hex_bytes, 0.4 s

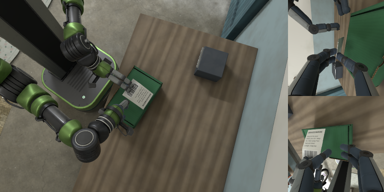R -86 780 104, 19 94 29, -51 35 -78, 21, tips 0 -20 145, 12 18 146, -12 19 147. L -69 771 198, 80 33 -50, -28 94 19, 0, tips 0 8 145, 12 -5 147, -12 -6 146. Base. Camera 929, -1 98 21, 100 1 0

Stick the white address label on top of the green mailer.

80C621949800800800D3B80080080080080080080080080080D960833762818804FFF800800800800800800800800800800800800
